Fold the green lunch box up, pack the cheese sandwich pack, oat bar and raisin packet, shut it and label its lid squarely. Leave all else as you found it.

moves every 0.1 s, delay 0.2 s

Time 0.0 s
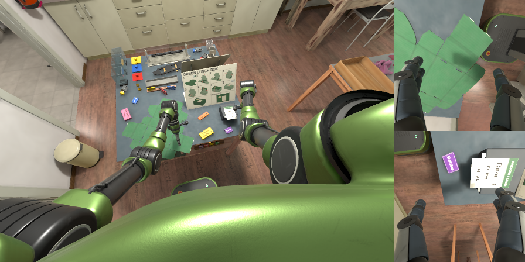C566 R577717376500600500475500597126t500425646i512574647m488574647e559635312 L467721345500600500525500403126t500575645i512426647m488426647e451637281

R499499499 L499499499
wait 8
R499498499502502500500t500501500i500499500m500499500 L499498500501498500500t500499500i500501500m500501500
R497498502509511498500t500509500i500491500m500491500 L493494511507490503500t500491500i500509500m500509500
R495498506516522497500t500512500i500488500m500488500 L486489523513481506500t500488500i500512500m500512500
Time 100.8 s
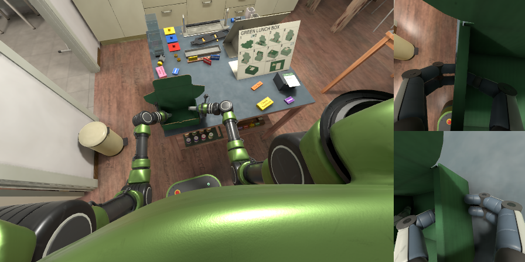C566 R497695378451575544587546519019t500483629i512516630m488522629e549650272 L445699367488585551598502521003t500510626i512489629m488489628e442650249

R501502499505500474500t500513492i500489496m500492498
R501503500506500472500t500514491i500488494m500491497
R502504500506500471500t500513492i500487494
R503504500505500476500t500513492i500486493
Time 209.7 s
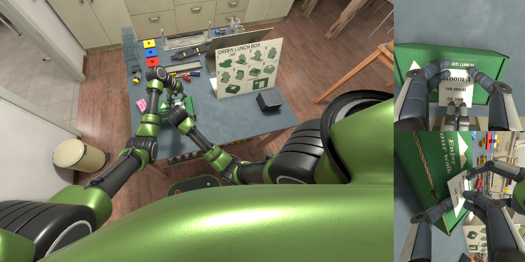C566 R475675361491558581494418557014t500483645i512514646m488514646e541650270 L471677383499600507599500517031t500525646i512477646m488476646e448632290

R503494477500499499500t500499500 Lm500498501
R501486487500496499500t500500501
R500481500500495500500t500501500
R498482513500495500500
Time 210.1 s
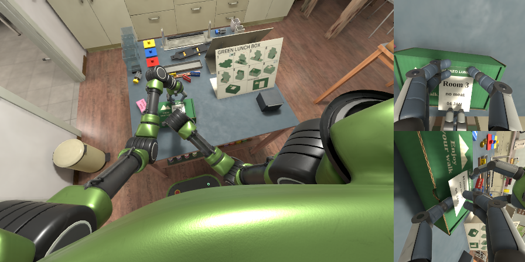C566 R476675356490557581493418557015t500482646i512514646m488514646e543650267 L471677382499600507599500517031t500525646i512477646m488477646e448632290

R497490519
R496501521t500502499
R497513517 Lm500497501
R498522510
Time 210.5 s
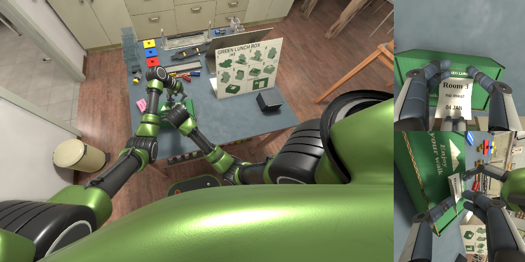C566 R475670360486557581491418557014t500483646i512514646m488514646e542650269 L471677383499600507599500517031t500525646i512477646m488477646e448632290

R499522504
R500517501 Lt500502500
Rt500493502m500499500 Lm500496501
Rt500489503m500497499
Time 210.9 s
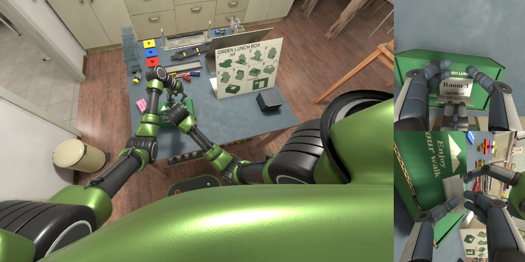C566 R474675364486557581491418556008t500491643i512517647m488517647e540650270 L471677383499600507599500517031t500525646i512477646m488477646e448632290

Rt500487504i500495498m500496499 Lm500496502
Rt500485505i500494498m500496499
Rt500483506i500493498m500496500 Lm500495502
Rt500482506 L501501495500501500500t500501501
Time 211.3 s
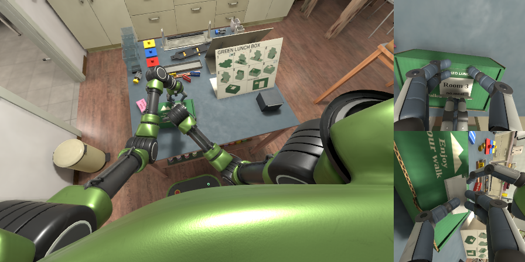C566 R474676364486557581491418556007t500493642i512518648m488516647e541650270 L471677383499600507599500517031t500525645i512477646m488477646e448632290

Rt500480506i500492497m500496499 L503496486500502500500
Rt500479506i500495498 L504493477m500495502
Rt500478506m500496498 L505492470500502500500
Rt500477507i500495498 L505497470t500499500m500501500
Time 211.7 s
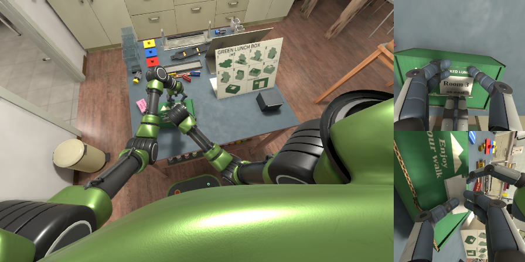C566 R474676364486557581491418556007t500491642i512516647m488516648e541650270 L471677381499600507599500516033t500526646i512477646m488474647e448632289

Rt500476507i500495498m500496498 L505506473m500503498
Rt500475507i500494498 L503511480
Rt500474506m500496498 Lm500502499
Rt500473506
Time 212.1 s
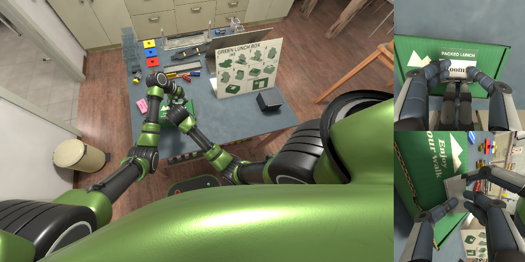C566 R474675364486557581491418556009t500490643i512515647m488515647e541650270 L473676373499600507599500515033t500526646i512477646m488474648e448637282

Rt500473506m500496498 Lt500500499
Rt500473506i500495498m500496498 L500503498
Rt500472506
hold
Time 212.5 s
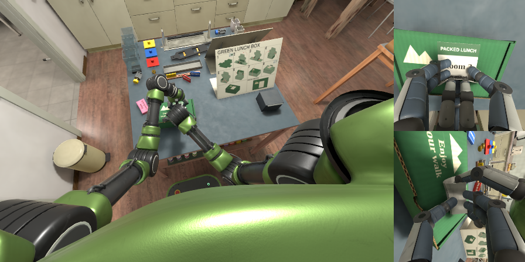C566 R474675364486557581491418556010t500487644i512515647m488515647e541650271 L473678371499600507599500515032t500525645i512477646m488476646e448639280

Rt500472505 L500503499
Rt500472505
Rt500472505 L496493499501500500500t500501500i500499500m500499500
R500509499t500472505i500495498m500496498 L491477499502500500500t500506501i500493501m500494501
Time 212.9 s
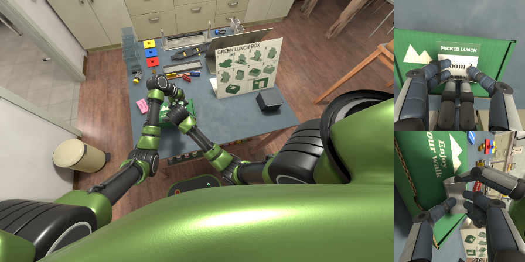C566 R474675364486557581491418556012t500486645i512514647m488515647e541650271 L473678371499600507599500515031t500525645i512477646m488476646e448639280

L477467497506500501500t500512501i500488501m500488501
L460469494510500501500t500512500i500487500m500487500
R502500495499500499500t500463502i500505498m500505499 L446478490514500502500m500491500
R504483486499501499500t500453498i500516498m500516499 L438486487516500502500
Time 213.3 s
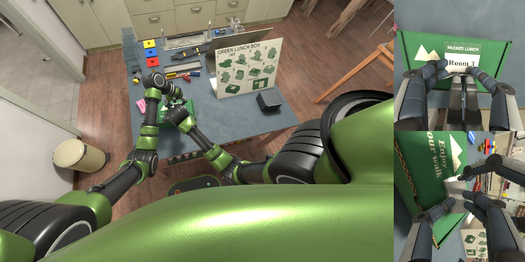C566 R474675363486557581491418556013t500484645i512514647m488515646e540650271 L469672370498599510599500515047t500533646i512469647m488469647e447639280

R513471477499502499500t500452497i500523499m500523499 L435489486518500503500t500501500
R526466468t500462497i500522500m500525502 L434489485518500503500
R539470465t500483497i500512501m500510501 L435489485518500504500t500499500
R549475466t500500499i500503502 L435489485518500503500t500499500
